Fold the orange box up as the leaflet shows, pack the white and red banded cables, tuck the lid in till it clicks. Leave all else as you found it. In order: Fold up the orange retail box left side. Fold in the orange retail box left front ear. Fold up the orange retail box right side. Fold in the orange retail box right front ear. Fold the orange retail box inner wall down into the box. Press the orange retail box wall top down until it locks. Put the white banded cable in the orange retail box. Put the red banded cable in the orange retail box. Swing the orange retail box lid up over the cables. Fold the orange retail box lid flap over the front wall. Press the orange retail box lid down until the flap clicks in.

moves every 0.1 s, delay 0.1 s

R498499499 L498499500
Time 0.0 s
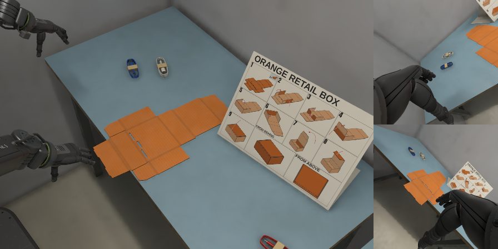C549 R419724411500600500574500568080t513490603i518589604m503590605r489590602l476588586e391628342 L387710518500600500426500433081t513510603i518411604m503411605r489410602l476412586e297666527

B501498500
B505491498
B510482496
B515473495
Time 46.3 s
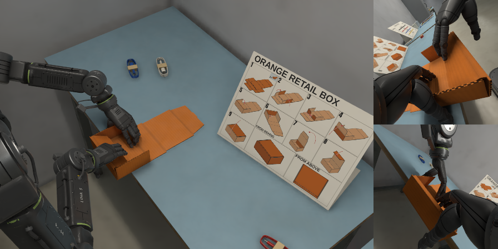C549 R435758439510598515560482578079t513489603i517583606m503580606r489590602l476588585e432716341 L441763468496600494417500556081t513510603i517412605m504411605r490410602l476412586e353703486

Rm500498501
Rm500501501
Ri500496500m501504500
Ri500497500m501505499 Lm499516503
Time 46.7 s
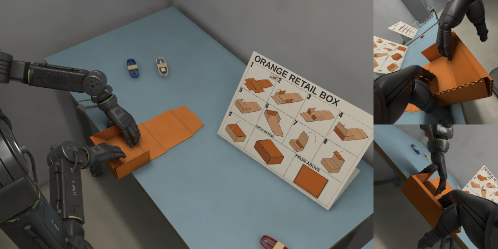C549 R433759440510599510567486573077t513489603i516580606m503580607r489591602l476588585e429717344 L441763468496600494417500556081t513510603i517412605m504411605r490410602l476412586e353703486

Rm501508499 Lt501499500
Ri501495501m500507499
Rm500506499 Lt500498500
hold
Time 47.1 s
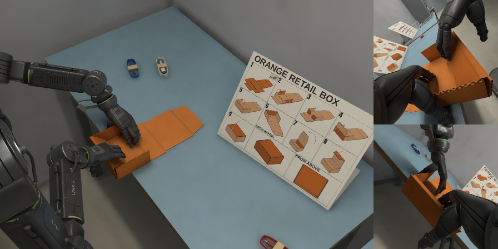C549 R433759440510599510567486573080t513489603i516581606m503587606r489591602l476588585e429717344 L441763468496600494417500556081t514509603i517412605m504410605r490410602l476412586e353703486

Ri501495501
Lt500499500
Lt500498500
Ri501496501
hold
R499501499499500501500t500510501i501500500m500495500r500494500l501479507
R498503499498500502500i500502499
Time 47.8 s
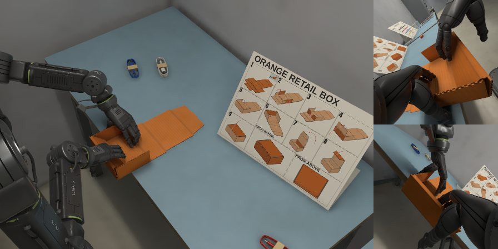C549 R433759439510599510567486572080t513492604i517582606m503589605r489589602l476583588e429717344 L441763468496600494417500556081t513506603i517412605m504410605r490410602l476412586e353703486

R498504499497500504500t500508501i500502499m500495500 Lt501500500m499516503
R497505499496500504500t500507500i500501500m500495500r500496500l500493501
R497505499496500504500t500507500m500495500r500496500l500501500
R497505499496500504500m500495500r500496500l500501500
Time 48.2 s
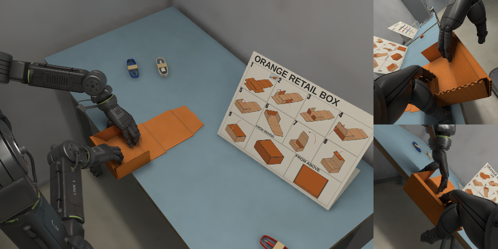C549 R432760439506600506568491573070t513501604i517585605m503583605r489583602l476568592e429717345 L441763468496600494417500556081t513506603i517412605m503410605r490410602l476412586e353703486

R497503498496500504500t500506500m500500501r500496500
R498502499t500506500m500501500r500496500
Rt500506500r500496500
Rt500505500r500496500l501500500
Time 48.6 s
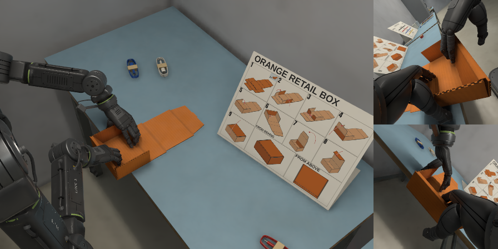C549 R431761439502600503568496573062t513509604i517585605m503583605r489578602l476570592e429717346 L441763468496600494417500556081t514506603i517412605m503410605r490410602l476412586e353703486

Rt500504500r500501500
Rt500503500r500501500
Rt500503500
Rt500503500
hold
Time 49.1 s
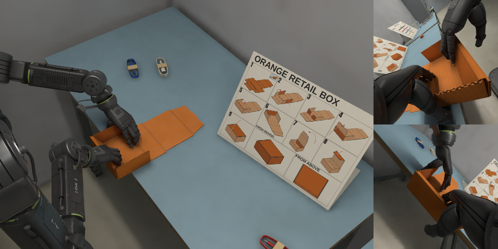C549 R431761438502600503568497573055t513516604i517585605m503583605r489579602l477571592e429717346 L441763468496600494417500556081t513507603i517412605m503410605r490410602l476412586e353703486

Rt500502500 Lt499500500m499515502
Rt500502500
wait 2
R501500501t499501500
R502500502 Lt501500500m500515503
R503500503t500498500
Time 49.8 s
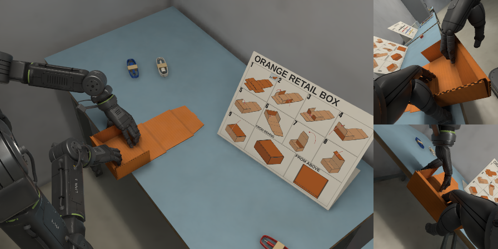C549 R432761439502600503568497573054t512517604i517585605m503583605r489579602l477571592e429717346 L441763468496600494417500556081t513507603i517412605m503410605r490410602l476412586e353703486

R503500503t501505499i500495501m500497500r500499500l500508498
R503500503t502518495i500488502m500493500r500497500
R503500503t501512498i500492502m500495501r500498500
R503500503t500502500i500496500m500497500l500501500
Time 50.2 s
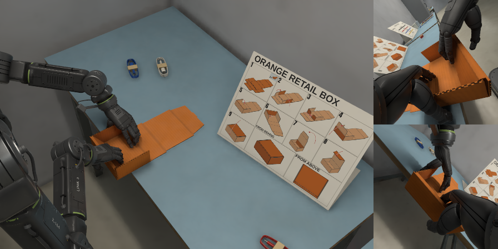C549 R433761440502600502568497573036t514530601i517580607m503578605r489577602l477578590e430717347 L441763468496600494417500556081t513507603i517412605m504410605r490410602l476412586e353703486

R503500503i500497500m500498500r500499500l500498501 Lm499515503
R503500503t499497501i500497499l500497502
hold
Rm500499500r500499500l500498501
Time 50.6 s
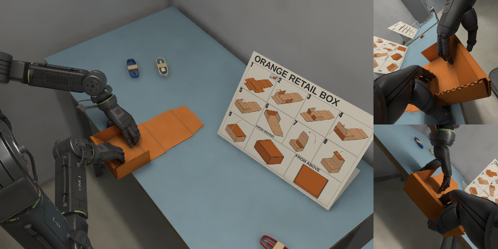C549 R434761441502600502568497573038t513526603i517578606m503576605r489576602l477576591e430717348 L441763468496600494417500556081t513507603i517412605m503410605r490410602l476412586e353703486

Rt500501500i500497500m500498500
Rr500499500
Rt500501500r500499500
Rt500501500
Rt500501500i500497500r500499500
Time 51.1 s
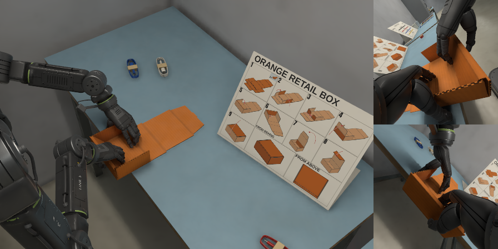C549 R434761441502600503568497573036t513527603i517577605m503575605r489575602l477575592e430717348 L441763468496600494417500556081t513507603i517412605m503410605r490410602l476412586e353703486

Rm500498500
Rt500501500r500499500
hold
R500500500t500501500i500497501m500498500r500499500
hold
Ri500496500r500499500
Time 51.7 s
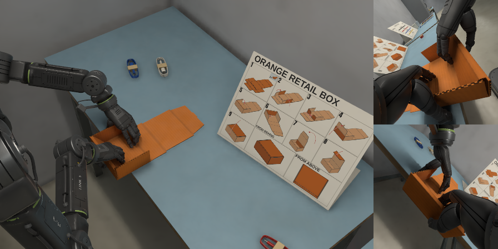C549 R434761441502600502568497573034t513528603i517577606m503574605r489574602l477575592e430717348 L441763468496600494417500556081t513507603i517412605m503410605r490410602l476412586e353703486

hold
Rr500499500
Rt500501500m500498500 Lt499500500
R500501500r500499500
hold
R499501500r500499500
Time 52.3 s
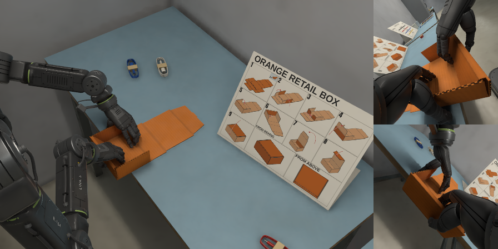C549 R434761441502600502568497573032t513529603i517575605m503573605r490572602l477575592e430717348 L441763468496600494417500556081t513507603i517412605m503410605r490410602l476412586e353703486

hold
R499501500r500499500 Lt501500500
hold
R500501499r500499500
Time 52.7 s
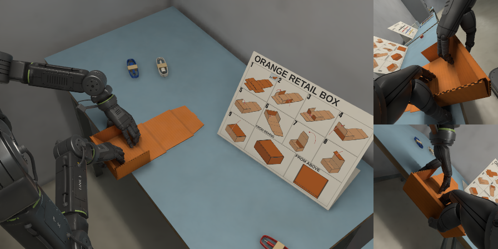C549 R434761441502600502568497573032t513529603i517575605m503573605r490571602l477575592e430717348 L441763468496600494417500556081t513507603i517412605m503410605r490410602l476412586e353703486

R500501499
Rr500499500
R499501500
Rr500499500
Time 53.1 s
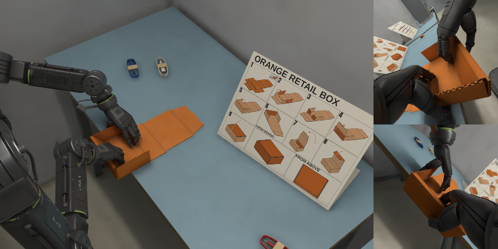C549 R434761441502600503568497573032t513529603i517575605m503573605r490571602l477575592e430717348 L441763468496600494417500556081t513507603i517412605m503410605r490410602l476412586e353703486

R499502500
Rr500499500
Rt500501500
Ri500497501m500499500r500499500
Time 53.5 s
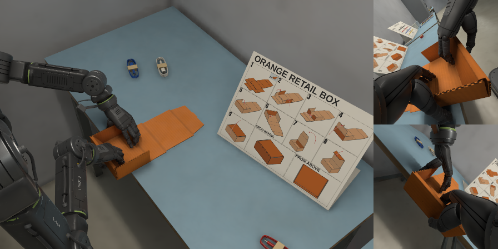C549 R434762441502600503568497573031t513529603i517575605m503573605r490570602l477575592e430717348 L441763468496600494417500556081t513507603i517412605m503410605r490410602l476412586e353703486

R500501500
Ri500497500m500498500r500499500
Rm500499500
R500501499
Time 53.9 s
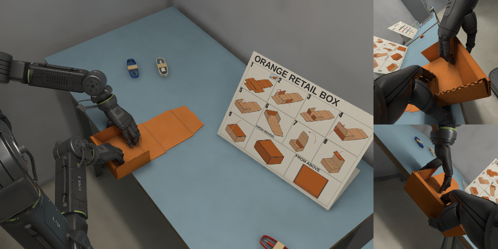C549 R434762441502600503568497573029t513530603i517574606m503572605r490569602l477575592e430717348 L441763468496600494417500556081t513507603i517412605m503410605r490410602l476412586e353703486

Rm500499500r500499500
Rt500501500
hold
Ri500497500
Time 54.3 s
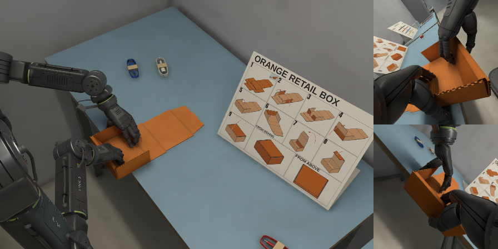C549 R434762441502600503568497573028t514531603i517574605m503572605r490568602l477575592e430717347 L441763468496600494417500556081t513507603i517412605m503410605r490410602l476412586e353703486

Rm500498500r500499500
hold
Rt500502499i500496500r500499500
Rt500503499i500495500m500498500r500499500
Rt500504498i500495500m500497499r500498500
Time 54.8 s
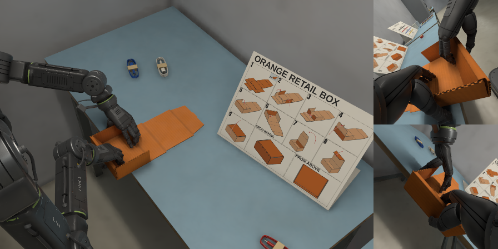C549 R434762441502600502568497573026t514533602i517572605m503571605r490567602l477575592e430717347 L441763468496600494417500556081t513507603i517412605m503410605r490410602l476412586e353703486

Rt500504498i500495500
Rt500505499i500494500m500497500
R500500500t500506499i500494500m500498500
Rt500507498i500494500m500498500 Lm499515502
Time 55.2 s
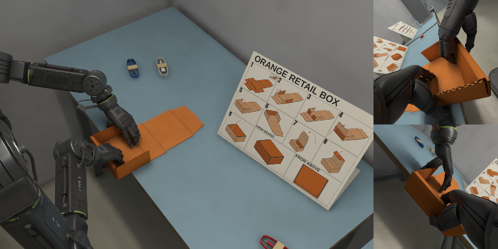C549 R433762441502600502568497573022t514534602i518570605m504569605r490566602l477575592e430717347 L441763468496600494417500556081t513507603i517412605m503410605r490410602l476412586e353703486

Rt501509497i500493500m500496500r500498500
Rt501510496i500492499m500496499
Rt501511495i500491499m500496499r500497499
Rt501512495i499490499m500496499
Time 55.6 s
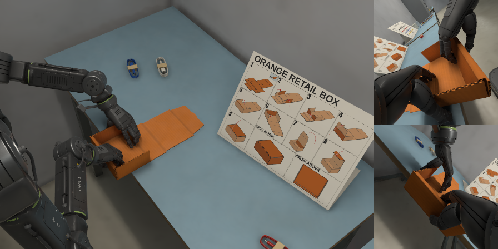C549 R433762441502600502568497573020t514535602i518569605m504567605r490564602l477575592e430717347 L441763468496600494417500556081t513507603i517412605m503410605r490410602l476412586e353703486

Rt501513494
Rt501515494i500489499m500496500
Rt502516493i500489499m500495500r500498500
Rt502517492i500488498m500495499l500499500 Lm500515503
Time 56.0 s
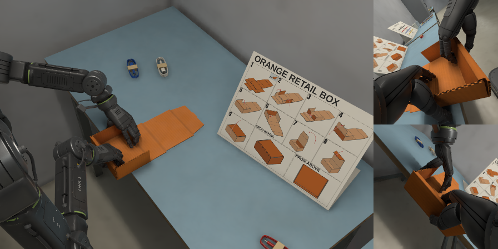C549 R433762441502600502568497573019t514536602i518568605m503567605r490563602l477575592e430717347 L441763468496600494417500556081t513507603i517412605m503410605r490410602l476412586e353703486

Rt502518491i499487498m500494498
Rr500498500
Rm500495499r500498500l500499500
Rt502521489i500486498m500494499r500497500
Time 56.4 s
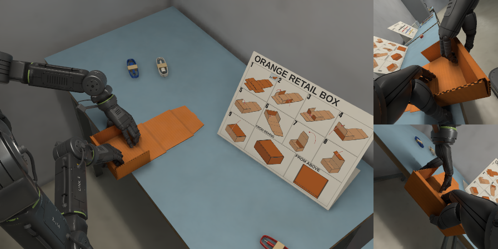C549 R433762440502600502568497573017t514536602i517567605m503565605r490562602l477574592e430717347 L441763468496600494417500556081t513507603i517412605m503410605r490410602l476412586e353703486

Rt503522488l500499500
Rt503523487i500485498m500494499r500498500l500499500
Rt503524486i500485497m500494499l500499500
Rt503525486i499484497m500494499r500498500l500499500
